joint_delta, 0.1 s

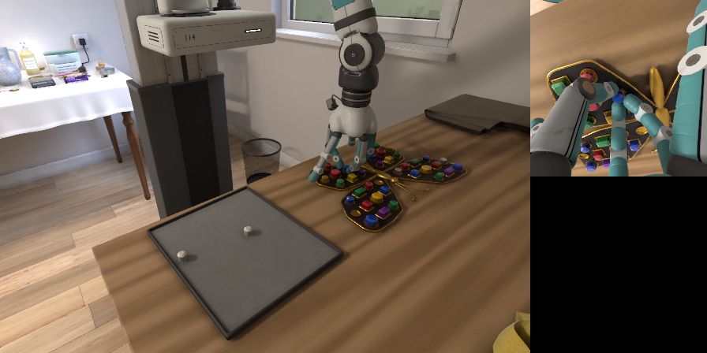R joints -18 49 109 0 22 -1, 519 146 23, 0 0 -100, 95 31 0, 12, tips 0 -15 147, 106 -34 135, 9 11 147, -8 11 147, -105 -34 136. Torso joints 744. Camera 931 -385 385, -70 50 -52, 59 81 -2

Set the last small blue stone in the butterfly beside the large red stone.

R500500500500500500502t500499500i502500500m501501500r499501500l498500499
